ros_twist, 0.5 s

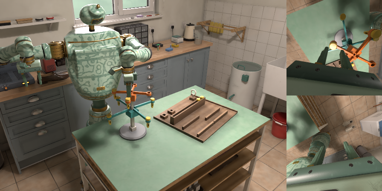R 336 -395 368, -1 0 -100, 1 -100 0, 60. L 570 70 327, 0 0 -100, -97 25 0, 37. Base. Camera 1648 -263 904, -83 32 -47, 36 93 -1

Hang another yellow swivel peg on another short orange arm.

right_twist: {linear: {x: 0.000, y: 0.000, z: 0.000}, angular: {x: 0.00, y: 0.00, z: 0.00}}
right_gripper: {position: 0.060}
left_twist: {linear: {x: -0.074, y: 0.240, z: 0.001}, angular: {x: -0.01, y: 0.01, z: 0.06}}
left_gripper: {position: 0.037}
cmd_vel: {linear: {x: 0.000, y: 0.000}, angular: {z: 0.000}}
